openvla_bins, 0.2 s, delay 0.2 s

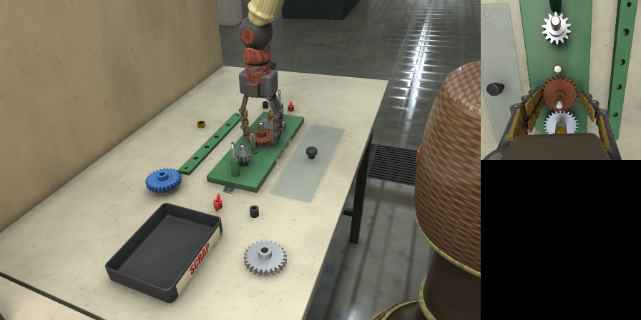R 58 -78 1064, 8 83 55, -90 -18 39, 78. Base. Camera 571, -8 -83 -55

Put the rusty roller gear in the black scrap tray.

127 110 116 128 128 128 135 128 128 128
